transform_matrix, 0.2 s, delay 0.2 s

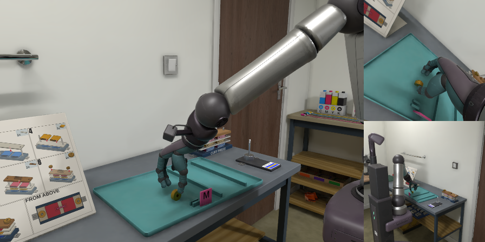R 451 331 42, 0 0 -100, 100 0 0, 38, tips 15 20 125, 23 74 126, 6 74 125, -10 41 66, -21 39 60. Base. Camera -50 785 355, 70 -68 -21, -70 -72 0
matrix: -0.004 1.000 -0.002 0.451 1.000 0.004 -0.002 0.331 -0.002 -0.002 -1.000 0.042; gripper: 0.038; thumb: 0.015 0.020 0.125; index: 0.023 0.074 0.126; middle: 0.006 0.074 0.125; ring: -0.010 0.041 0.066; little: -0.021 0.039 0.060
base: 0.000 0.000 0.000

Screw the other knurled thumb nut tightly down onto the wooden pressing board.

matrix: -0.004 1.000 0.000 0.460 1.000 0.004 -0.001 0.331 -0.001 0.000 -1.000 0.036; little: -0.021 0.039 0.059
